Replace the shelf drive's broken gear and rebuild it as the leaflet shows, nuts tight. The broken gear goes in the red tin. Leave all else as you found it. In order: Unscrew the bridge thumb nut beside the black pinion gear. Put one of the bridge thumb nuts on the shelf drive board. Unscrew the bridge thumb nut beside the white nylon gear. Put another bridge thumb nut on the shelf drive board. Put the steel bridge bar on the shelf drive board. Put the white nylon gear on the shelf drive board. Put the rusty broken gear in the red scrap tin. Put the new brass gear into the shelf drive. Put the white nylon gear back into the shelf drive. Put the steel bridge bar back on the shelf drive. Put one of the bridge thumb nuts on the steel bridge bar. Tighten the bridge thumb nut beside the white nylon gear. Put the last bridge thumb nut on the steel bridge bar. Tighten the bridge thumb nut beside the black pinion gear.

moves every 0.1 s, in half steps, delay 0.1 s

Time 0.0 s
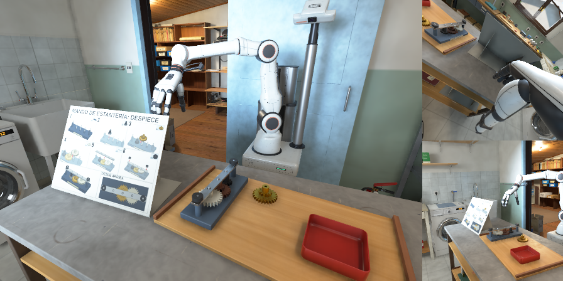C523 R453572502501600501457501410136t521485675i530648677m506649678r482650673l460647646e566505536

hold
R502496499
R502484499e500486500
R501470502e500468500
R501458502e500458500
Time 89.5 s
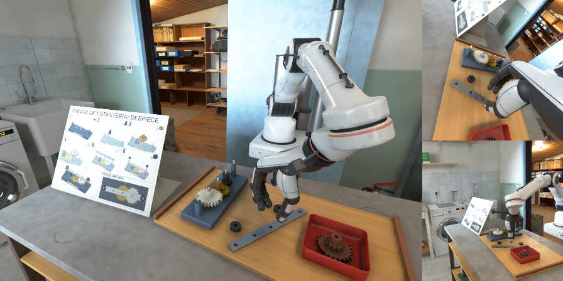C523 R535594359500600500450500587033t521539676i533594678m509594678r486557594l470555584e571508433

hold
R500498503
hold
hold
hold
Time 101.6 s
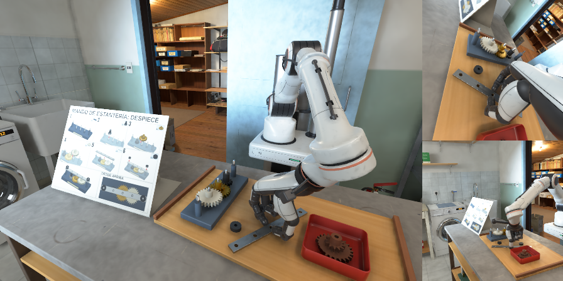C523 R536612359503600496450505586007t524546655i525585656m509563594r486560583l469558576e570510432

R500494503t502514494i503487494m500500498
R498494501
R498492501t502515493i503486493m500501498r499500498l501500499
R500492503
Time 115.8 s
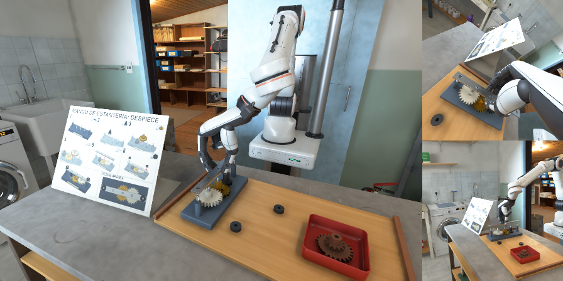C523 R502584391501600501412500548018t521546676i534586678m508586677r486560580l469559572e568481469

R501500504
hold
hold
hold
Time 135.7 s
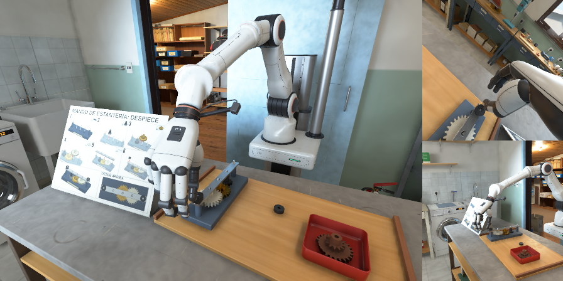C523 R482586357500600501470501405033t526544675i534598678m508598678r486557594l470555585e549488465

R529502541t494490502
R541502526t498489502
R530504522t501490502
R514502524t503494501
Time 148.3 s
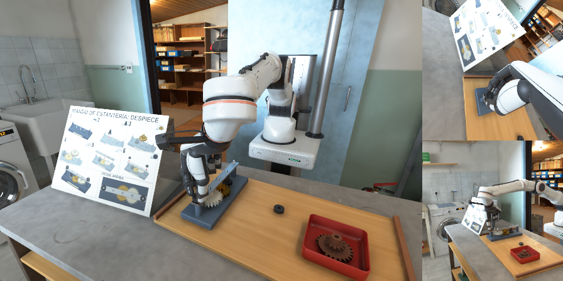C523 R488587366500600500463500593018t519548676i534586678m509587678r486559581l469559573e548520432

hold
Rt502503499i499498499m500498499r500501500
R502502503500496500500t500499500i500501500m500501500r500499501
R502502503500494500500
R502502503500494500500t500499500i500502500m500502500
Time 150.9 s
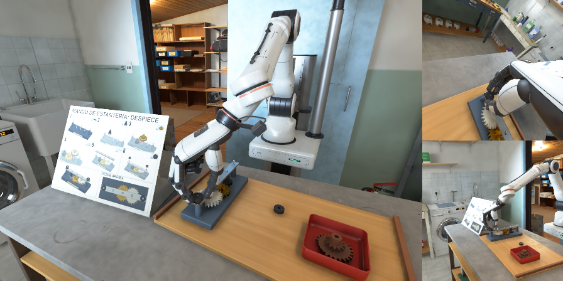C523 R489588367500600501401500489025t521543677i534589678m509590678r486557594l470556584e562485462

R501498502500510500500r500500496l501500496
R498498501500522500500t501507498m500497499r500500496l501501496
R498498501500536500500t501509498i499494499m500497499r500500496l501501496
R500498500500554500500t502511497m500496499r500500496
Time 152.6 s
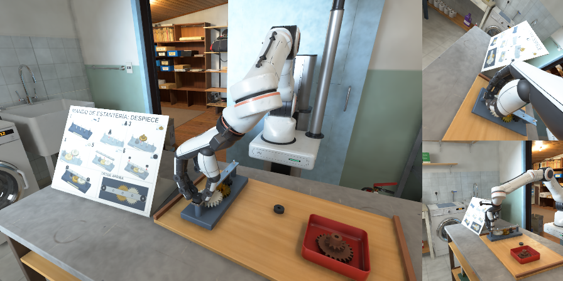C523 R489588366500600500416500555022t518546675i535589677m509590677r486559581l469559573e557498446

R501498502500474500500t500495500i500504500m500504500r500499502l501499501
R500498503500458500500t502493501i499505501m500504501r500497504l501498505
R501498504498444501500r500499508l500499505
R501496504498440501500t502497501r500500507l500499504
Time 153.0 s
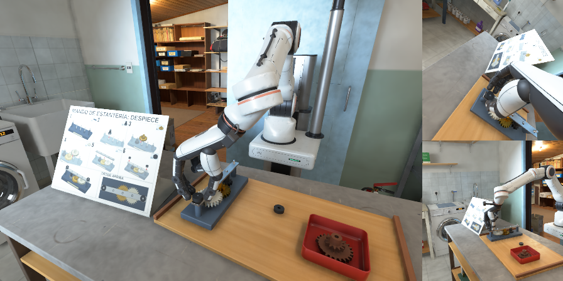C523 R489588366501600501407500536031t519541676i534593678m509594677r486557583l469558575e559493450

R501496504498442501500i500501500r500499504l500500502
R500498503498452501500t501499500m500501500r500500503l500500502
R500500503497466500500r500500503l500500502
R501502502497484500500l501500502
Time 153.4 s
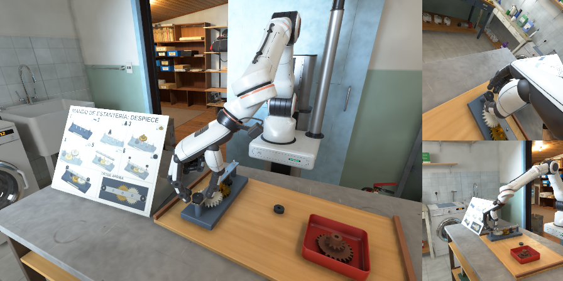C523 R489588367500600501400500495036t521538677i534595678m509595678r486556590l469557579e562486461

Rr500500502l501500502
Rl501500502
hold
Rt500502500i500497500m500498500l501498503
Rt500508500i500491500m500492500
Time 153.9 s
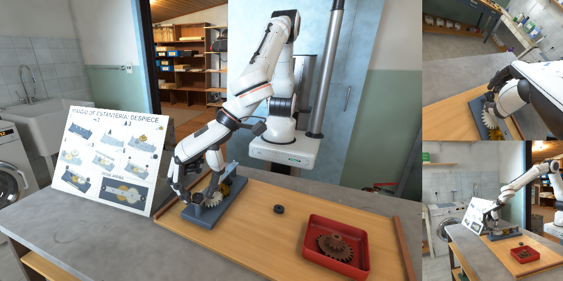C523 R489589367500600500401500488037t521537676i534595678m509596678r486557593l470557583e562485462

R500498503500502500500t500501500i500499500m499500500l500499501
Rt501507499i499497499m500497499r500501499l500500499
R501498502500502500500t502515496i499493498m500494498r500500496l500500496
R501498502500506500500t503526492i498487496m500487496l501501496
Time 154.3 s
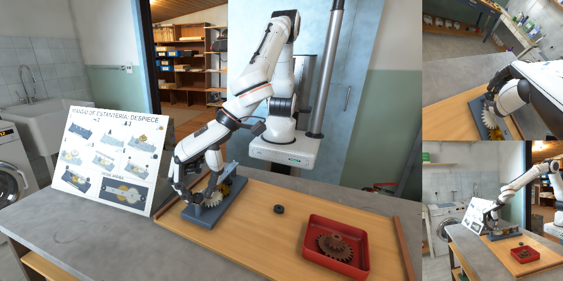C523 R489589367500600500401500489029t521542676i534591678m509593677r486557593l470555584e562485462

R500498503500510500500t502523492i498487496m499489496r500500496l501501496
R498498501500522500500t503522493i498486496r499500496l501501496
R498498501500536500500t503516495i499490497m500495498r499500496
R500498500500554500500t504517495m500494498r500501496l500501497
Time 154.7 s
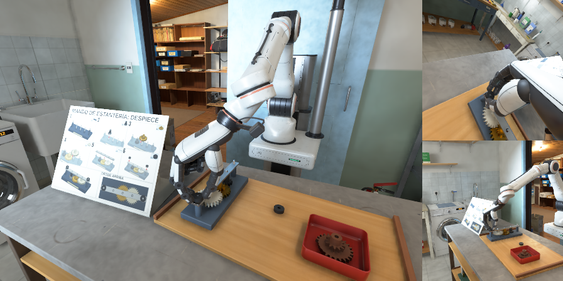C523 R489589367500600500400500498019t520547675i534588677m508587676r486557588l470557579e562486460

R501498502502566499500t506520494i498490497m500493497r500501496l500501497
R498498501502570499500t508523493i497489497m499490496r500501496l500501497
R498498501502562499500r500501497l500501497
R500498503502538499500t511524492i497488496m500489496r500502497
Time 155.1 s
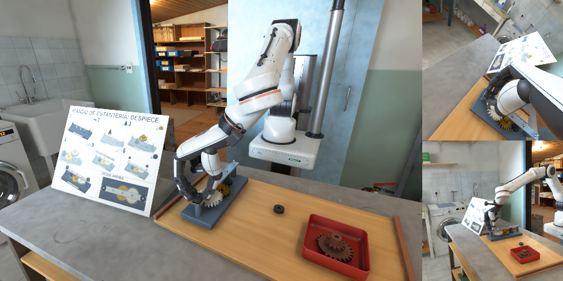C523 R489588366500600499410500543019t515548675i534587677m509588676r486558583l470558575e559494449

R500500503t513524492l500501498
hold
Rt514524492m499489496r499502499
Rt511518495i498491497m499492497
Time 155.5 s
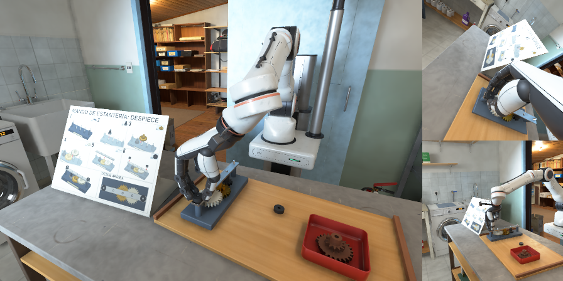C523 R489588366500600500418500557018t515548675i534587677m509587677r486560580l469559572e557499445

R500498503t504506499i499497499m500497499r499500500
Rt500499500i500501500m501501500r501499501
R501496504i500501500m501502500
R501492504t500499500i500502500m500502500
R500482503t500498500i500502500m500502500
R502468503500498500500t501494500i499505500m500506500r499499502l500499502
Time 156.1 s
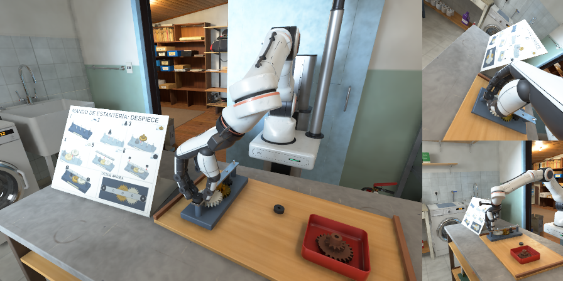C523 R489588366500600500418500557023t515546675i535589678m509590677r487559580l469559572e557499445

R512458503500492500500t504489500i499510500m500509500r499500505
R524456504500484500500t505491501m500507501r499499505l501497507
R537474509500472500500t504494501m500504501r500498509l501498505
R550494512500462500500
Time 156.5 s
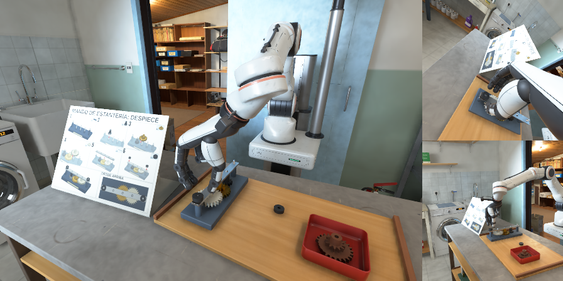C523 R491580367500600500414500552041t518536676i534598678m509598677r486559585l469557576e559495448

R560510514498454501500t502499500r500499506l501498504
R568518515498450501500
R572522517500448500500l501499503
R574522516500448500500l500501502
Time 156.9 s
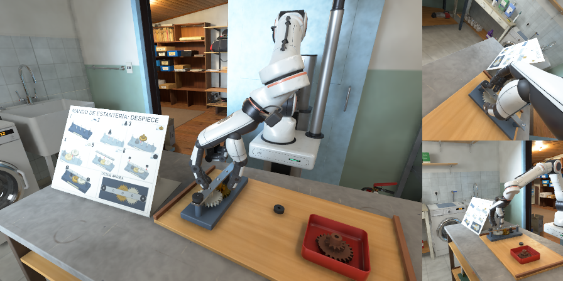C523 R504582369500600500402500520044t521534676i534600678m509599678r486557593l470554582e567485461

R572520517497448500500r500500501
R572520517499448498500l500501502
R572520517499446498500
R571520516499446498500
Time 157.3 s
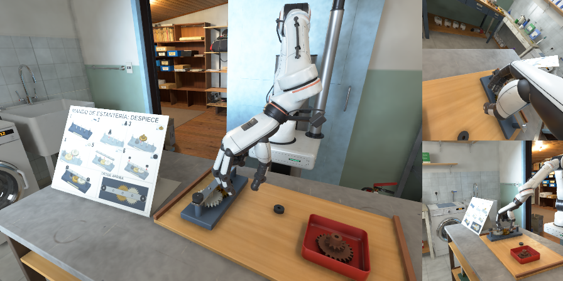C523 R520587372499600501402500480044t521534676i534600678m509599678r486557594l470555584e574478474

R568520515499448498500
R565520515499452498500
R560518514499456498500
R551516510499462498500
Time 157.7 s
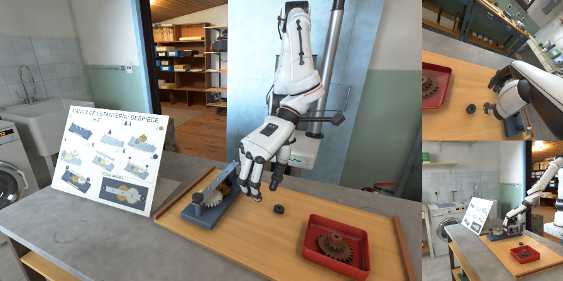C523 R535592375499600501418500443044t521534676i534600678m509599678r486557594l470556585e577475485

R539518508498470497500
R528520506499478498500
R514520504500488497500
R505518503500496497500
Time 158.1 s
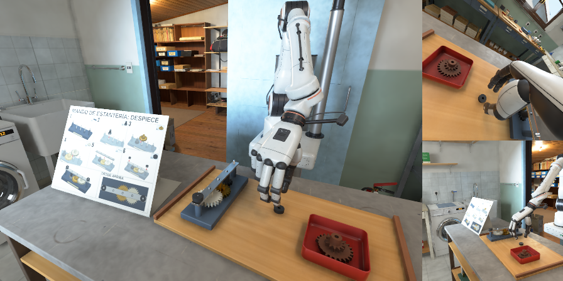C523 R545596376499600500434499425044t521534676i534600678m509599678r486557594l470556585e578474489

R500510503
R498502501
hold
hold
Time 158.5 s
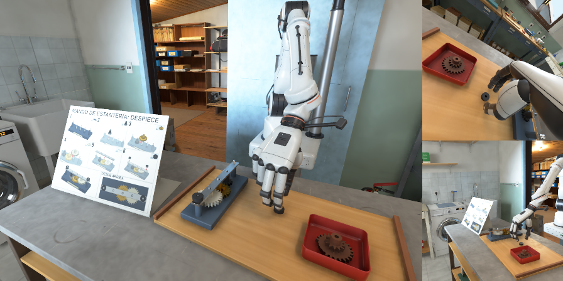C523 R546599377500600500435500424044t521534676i534600678m509599678r486557594l470556585e578474488

hold
R500510497i500501500
R499524493t500506499i500498500m500497499r500501498l500500499
R499530493t500501500i500499500m500499500r500501500l501500500
R500526497t500505500i500498500m500497500r500500499l500500499
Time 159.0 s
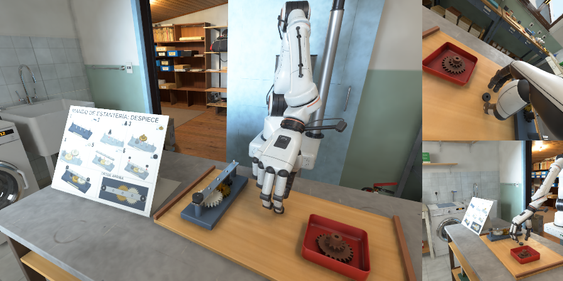C523 R546602376500600501435500424043t521535676i534600678m509599678r486557594l470556584e578475485

R501518502t501513497i499493498m500493498r500500496l500501497
R500510503t500501500i500499500m500499500r499500500l500500501
R500504503t500494501m500503501r500500502
Rl501500502
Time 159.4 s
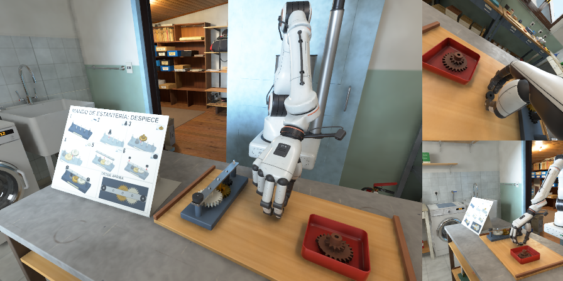C523 R546606375500600501435500424028t522544674i533594677m509593676r486557591l469556583e577475481

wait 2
Rt500498501
Rt500501500i500499500m500498500l500499500
R498498501t500507500i500493500m500492500
Rt500511500i500489500m500488500
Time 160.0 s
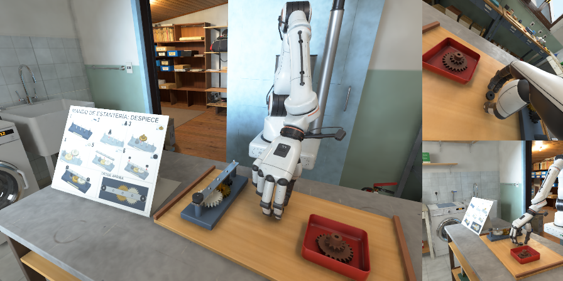C523 R546606375500600500435500424040t522536676i534597678m509597678r486557594l470556585e577475481

Rt500510500i500489500m500494500
Rt500503500i500496500m500495500
Rt500501499i500501500m500498499
Rt500506498i499499499m500496498r500500498l500501498
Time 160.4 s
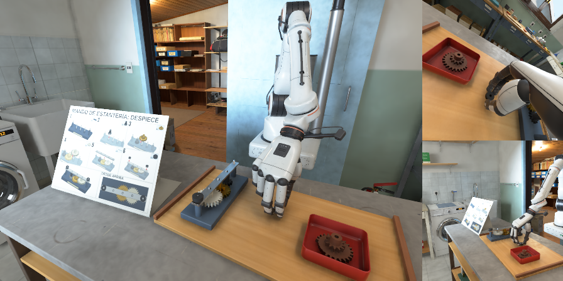C523 R546606375500600500435500424023t522544677i534587678m509588678r486557594l470555585e577475481

Rt501511497i499496499m499495498r500500496l501500496
Rt501512497i499495499m499494498r500500496l501501496
R500496503r500500496l501501496
R500484503t500511497i499495498m500493497r500500496l501501496
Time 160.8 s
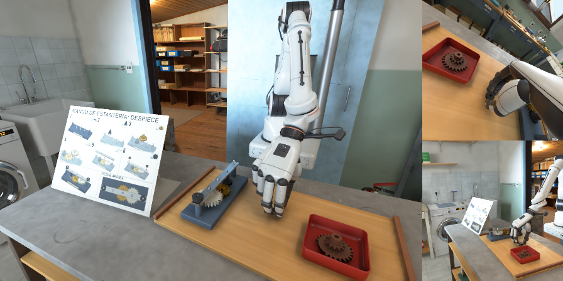C523 R546606375500600500435500424021t522545676i533587678m509587678r486557590l470556581e577475481

R498472504500496500500r500500496
R491466512500486500500r499501496l500501497
R486470518500478500500m500494498r499501496l500501497
R485476522499476498500
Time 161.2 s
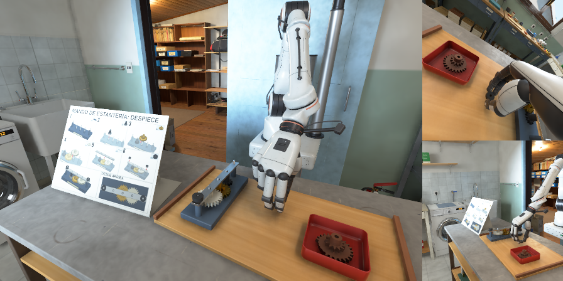C523 R545602376500600501439500421021t522545676i533587677m509587678r486557585l470557577e578474486

R485482522499476498500r500501497l500501497
R486486518500476500500
R488490517500480500500
R490492516500482500500r500502498l500501499
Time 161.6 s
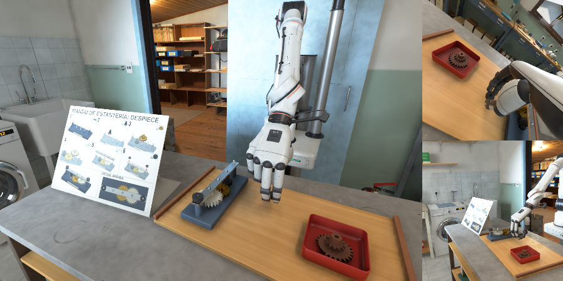C523 R542598380500600500454500411021t522545676i533587677m509587678r486558581l469559573e578473493

R490490516500484500500
R491490515500484500500
R490490516500482500500r499502499
R487490516500480500500
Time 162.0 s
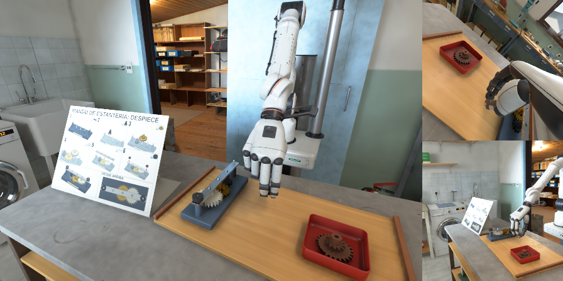C523 R540596383499600500466500406021t522545676i533587677m509587678r486560580l469560572e578473496

R488488517499478498500
R486486518499476498500
R485484522500472500500
R481484525500468500500
